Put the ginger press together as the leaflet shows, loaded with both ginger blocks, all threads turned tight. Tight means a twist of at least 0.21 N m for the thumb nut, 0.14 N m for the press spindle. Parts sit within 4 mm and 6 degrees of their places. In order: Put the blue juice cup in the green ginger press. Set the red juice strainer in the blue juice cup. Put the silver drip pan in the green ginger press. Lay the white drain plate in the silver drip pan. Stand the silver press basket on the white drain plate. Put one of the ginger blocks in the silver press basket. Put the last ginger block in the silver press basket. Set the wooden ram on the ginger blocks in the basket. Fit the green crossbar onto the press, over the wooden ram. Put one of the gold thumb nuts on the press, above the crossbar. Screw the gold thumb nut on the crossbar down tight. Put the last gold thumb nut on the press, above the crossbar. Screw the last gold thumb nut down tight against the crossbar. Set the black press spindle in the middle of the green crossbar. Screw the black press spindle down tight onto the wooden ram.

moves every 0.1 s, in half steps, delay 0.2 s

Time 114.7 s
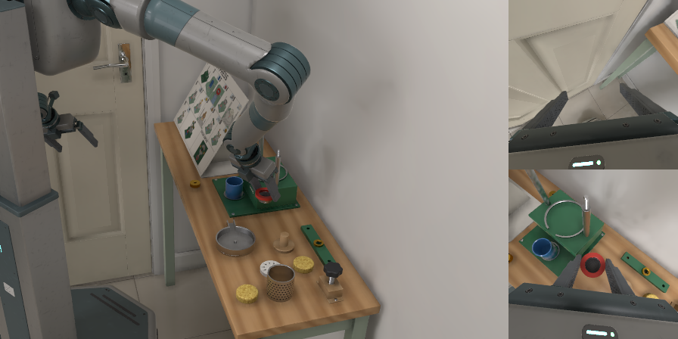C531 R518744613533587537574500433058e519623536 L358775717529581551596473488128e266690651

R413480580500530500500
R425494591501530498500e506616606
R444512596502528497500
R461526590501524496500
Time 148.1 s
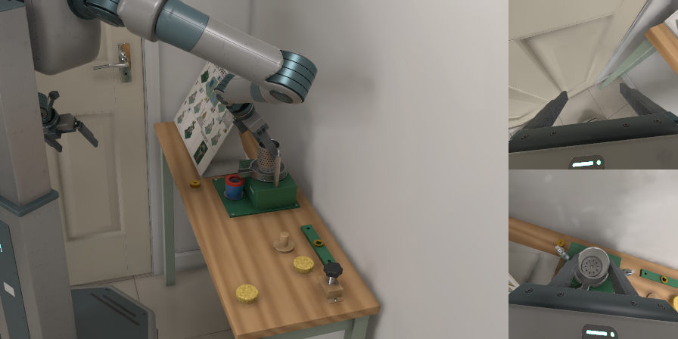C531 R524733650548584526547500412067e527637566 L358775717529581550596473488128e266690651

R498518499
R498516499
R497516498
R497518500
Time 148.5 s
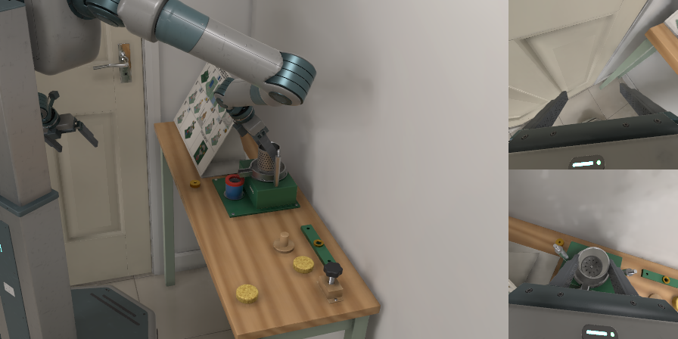C531 R525736650548584526547500412067e526638566 L358775717529581550596473488128e266690651

R497520500
R497518500
hold
hold
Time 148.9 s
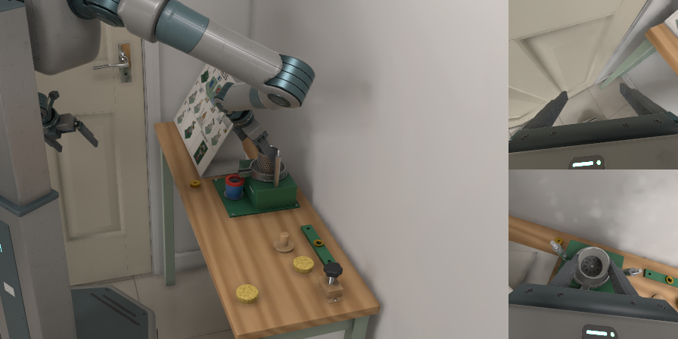C531 R525739650548584526547500412067e526640567 L358775717529581550596473488128e266690651

R498498499
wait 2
R498498499500500500513
R498496499
hold
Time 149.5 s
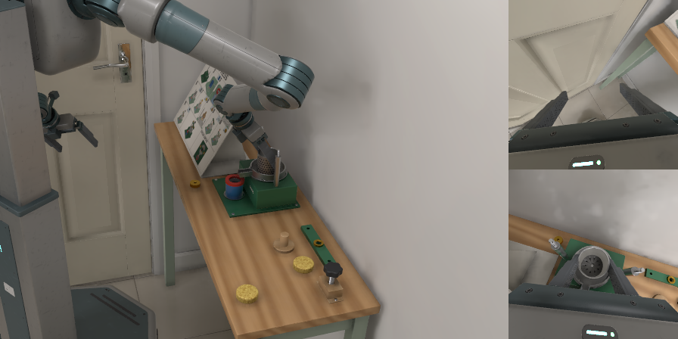C531 R525740650548584526547500412067e526641567 L358775717529581550596473488128e266689651

R498490499
R495472496
R494446495
R489414494
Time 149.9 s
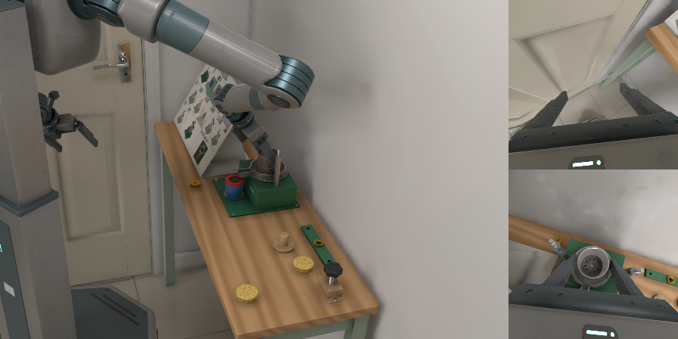C531 R525739650548584526547500412080e526640567 L358775717529581550596473488128e266690651

R486392492500502500500
R484384478499512502500
R482394460499524504500
R483424433498536506500
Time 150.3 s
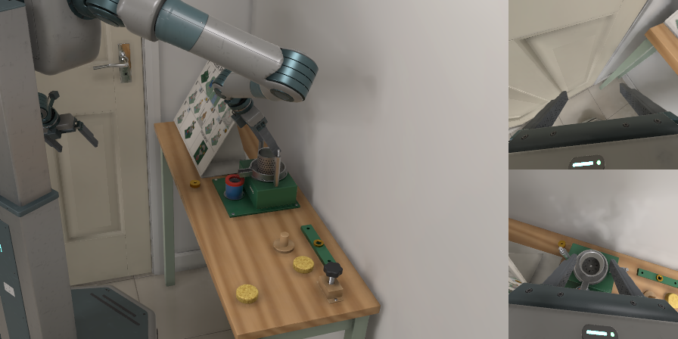C531 R523722648548584525546501411080e527633562 L358775717529581550596473488128e266689651

R484454414497544508500
R485482402497546508500
R488498399498546506500
R488508402499546504500
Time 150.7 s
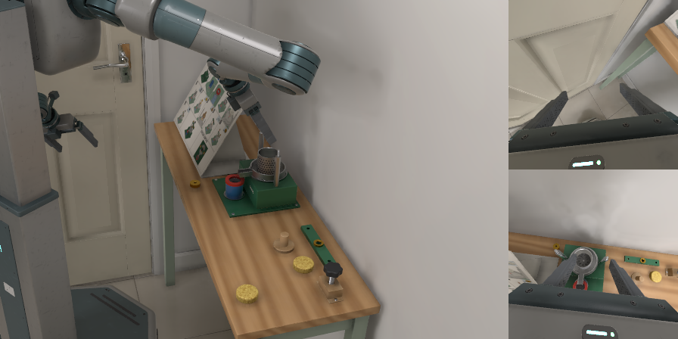C531 R520712635549586513524501403080e527627556 L358775717529581550596473488128e266690651

R487512403499548502500e493490475
R487516406497548500500
R486518408497546500500
R486520408497546498500
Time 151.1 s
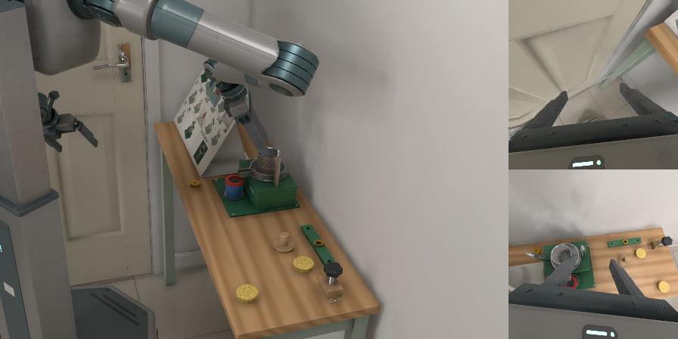C531 R518714618549587499496501400080e525626551 L358775717529581550596473488128e266690651

R486524405497546498500
R486526401496546495500
R486528398496546495500
R486532391498542493500
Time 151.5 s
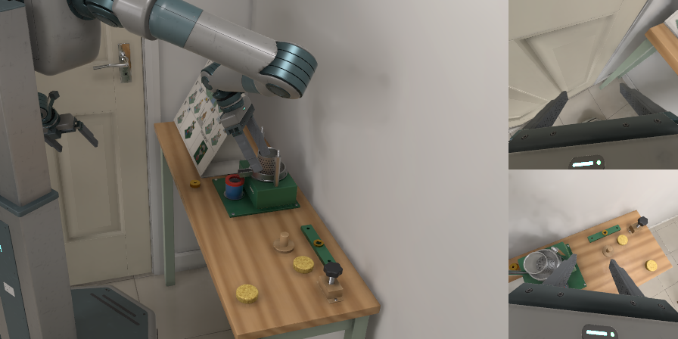C531 R516718602548586484468500405080e523625546 L358775717529581550596473488128e266690651

R487538383498536493500
R485542379498524496500
R484546377
R484548377
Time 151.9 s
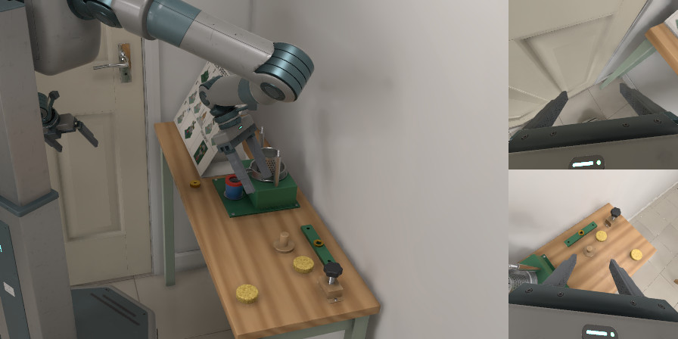C531 R514725582546584472448500415080e520623539 L358775717529581550596473488128e266690651

R484552377
R485554379
R485556382
R485558382
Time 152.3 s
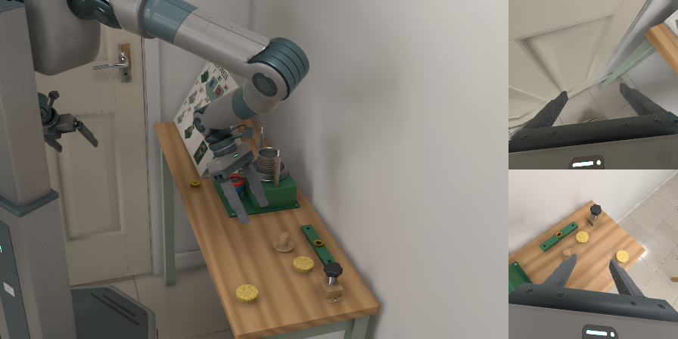C531 R512735561546584471447500415080e517618531 L358775717529581550596473488128e266690651

R486562385
R486566391
R488570404
R490570433
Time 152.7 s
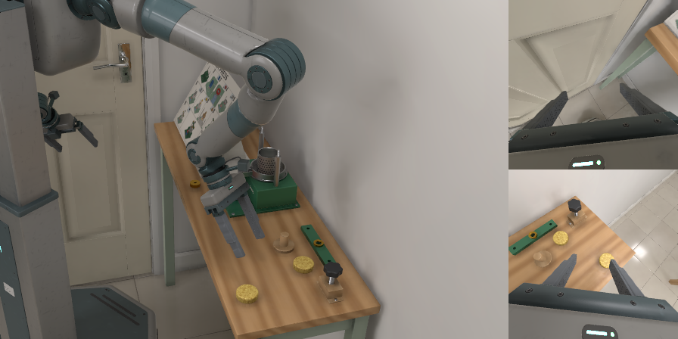C531 R510746540546584471447500415080e515618529 L358775717529581550596473488128e266690651

R492566460
R495546484e503540520
R498524493500500500500e502524514
hold
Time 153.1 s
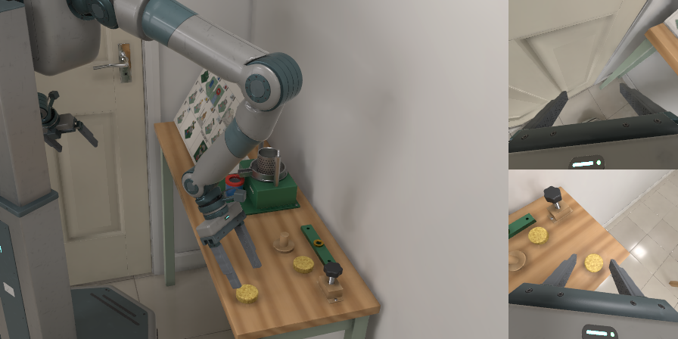C531 R509757531545584472447500415080e515626531 L358775717529581551596473488128e266690651

hold
hold
R504516495
R510532493
R512542491499500502500
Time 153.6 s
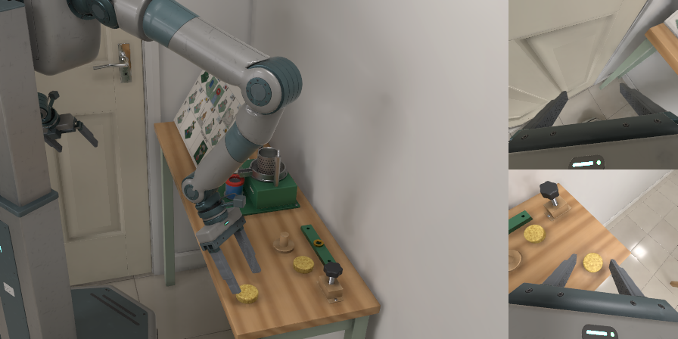C531 R509758531546584472447500415080e515628532 L358775717529581551596473488128e266690651

R512536491
R505522496
R501510498
hold
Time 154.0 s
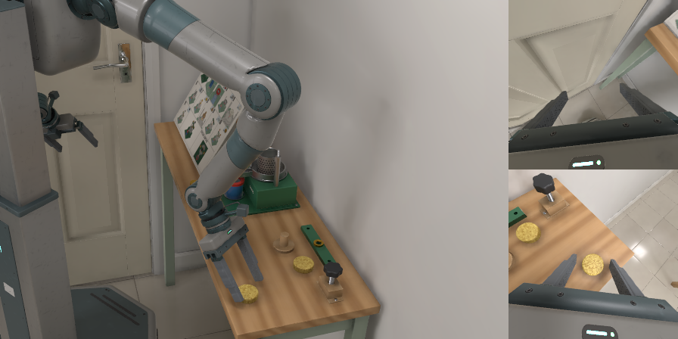C531 R511765529545585471447500415080e515632533 L358775717529581551596473488128e266690651

hold
hold
R499498502500500500474
hold
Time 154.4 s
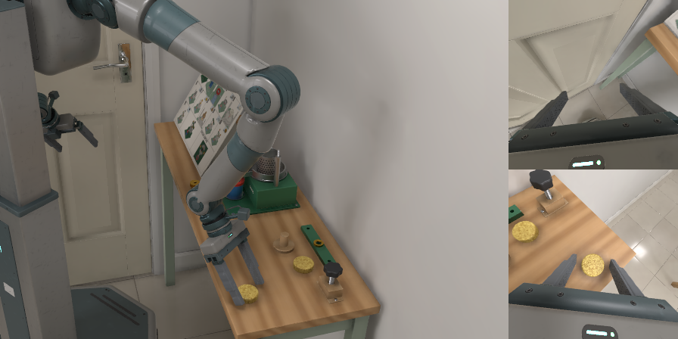C531 R511766529545585471447500415080e515633534 L358775717529581551596473488128e266690651

hold
R499496502500500500497
hold
hold
R497494500501500498496
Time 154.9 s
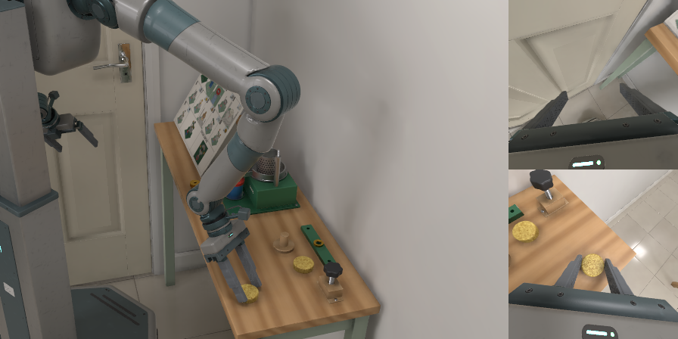C531 R512766529545585471447499415055e515633534 L358775717529581551596473488128e266690651

R496476502501500498509
R494454508500500500500
R487434538
R479426569
R474426600
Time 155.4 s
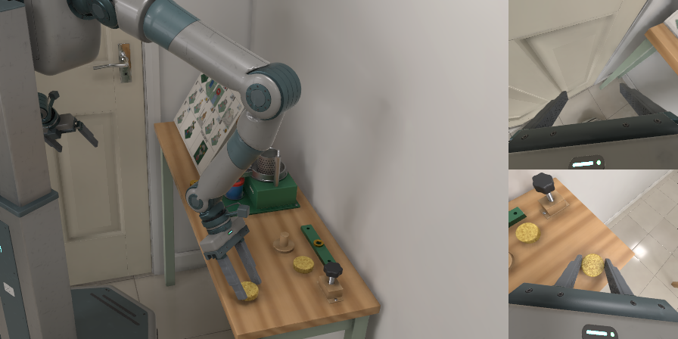C531 R511762530545585472447500415055e515628532 L358775717529581551596473488128e266690651

R476430614
R480436622
R482440626
R485444628
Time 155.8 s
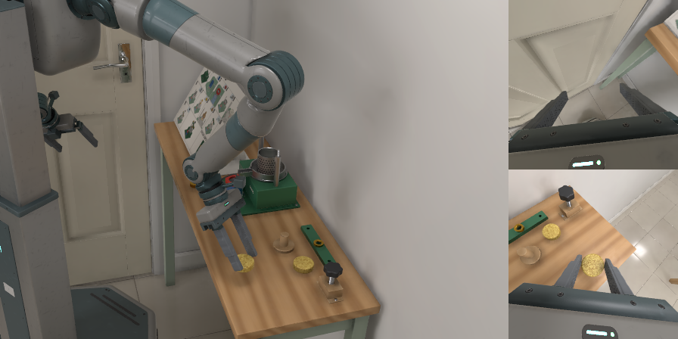C531 R507748549545585471447499415055e516625533 L358775717529581551596473488128e266690651

R489446629
R494448630e520538560
R498450630500498500500e525536568
R503452627500486503500
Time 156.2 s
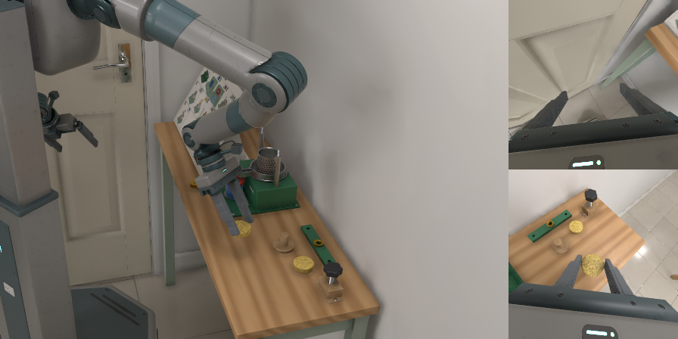C531 R505738571544585471447499415055e519630540 L358775717529581551596473488128e266690651

R507456625502472504500
R509460616502460507500
R509466609504456505500
R512468601504454505500
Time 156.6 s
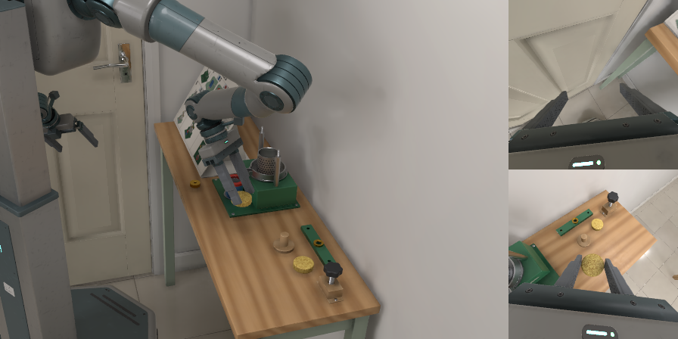C531 R506732591545586476455499410055e523634550 L358775717529581550596473488128e266690651

R515470598503452502500
R517472595503452502500
R517474592502452501500
R518474593503452500500
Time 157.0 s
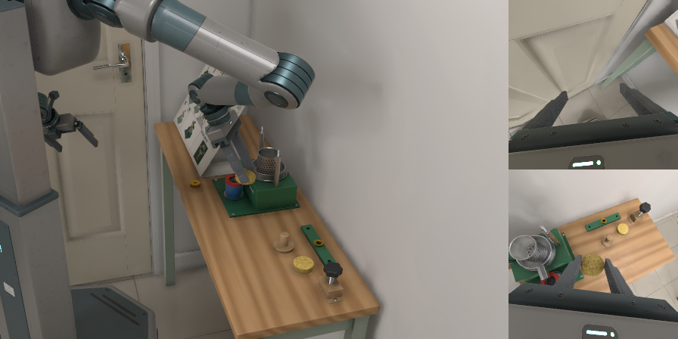C531 R509726609547588490482499402055e525633555 L358775717529581550596473488128e266690651

R521476593504452498500
R523478594502452497500e512486521
R527480595504452495500e511484523
R531484600502452494500e513486527
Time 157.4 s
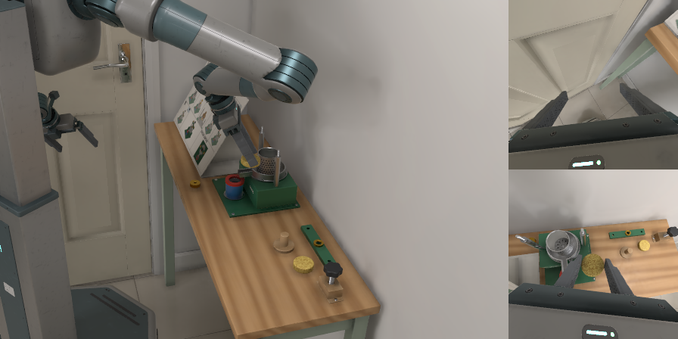C531 R512723625548588505511500401055e526632558 L358775717529581550596473488128e266690651

R533492597503454492500e509492529
R529512579503462492500
R519528551502472494500
R510528527502484497500
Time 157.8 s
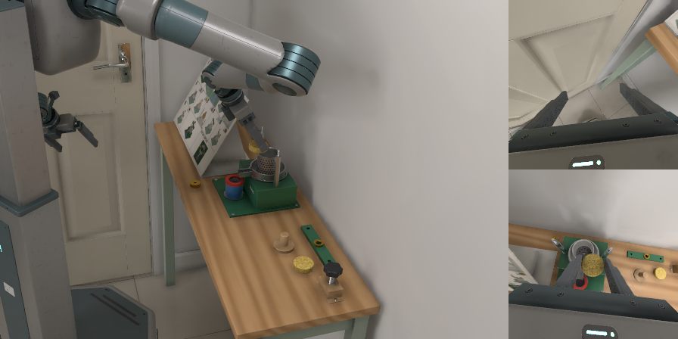C531 R518721642547586519538500408055e528630563 L358775717529581550596473488128e266690651

R502518511
hold
R497500500
hold
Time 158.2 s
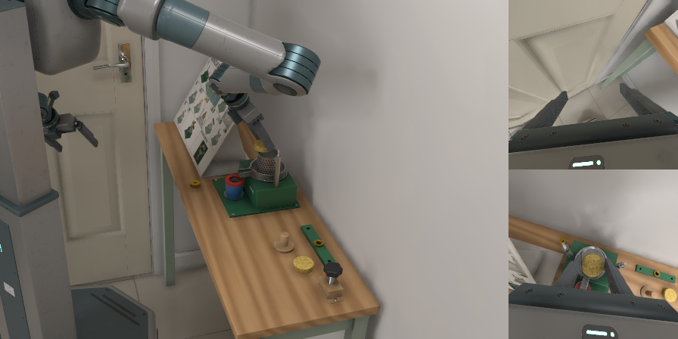C531 R520725647547585525547500412055e528632565 L358775717529581550596473488128e266689651

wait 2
R509498504
R520500510
R527504515
R523510512500500497500
